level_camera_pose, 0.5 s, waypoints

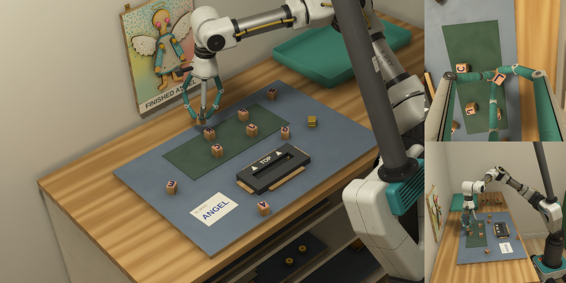R -134 1180 1619, -15 99 -3, -5 2 100, 16, tips 0 -8 195, 17 3 198, -17 4 198. Base. Camera 1279, -5 62 79, 100 9 0
R466795655485599497495502600016t500500500i500500500m500500500 B500500500

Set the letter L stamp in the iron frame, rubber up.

R481795637492598483412501548001i484498495m516496495
